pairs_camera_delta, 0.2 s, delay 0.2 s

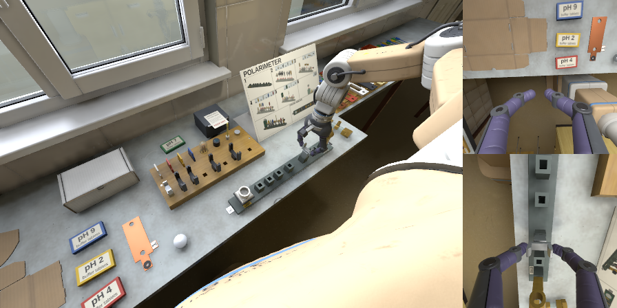R 282 -22 736, 1 63 78, -58 -63 52, 36, tips 0 -27 146, 0 26 146. L -418 294 280, 1 64 77, 82 -45 36, 14, tips 0 16 146, 0 -15 147. Base. Head -35 51. Camera 651, 0 -62 -78

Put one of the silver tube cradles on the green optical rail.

R: position x=-2 y=-10 z=-14 grip=+19 thumb thumb_x=+0 thumb_y=-9 thumb_z=+0 index index_x=+0 index_y=+9 index_z=+0 | L: position x=+0 y=+0 z=+0 grip=+1 thumb thumb_x=+0 thumb_y=+0 thumb_z=+0 index index_x=+0 index_y=+0 index_z=+0 | base forward=+0 left=+0 turn_left=+0.0
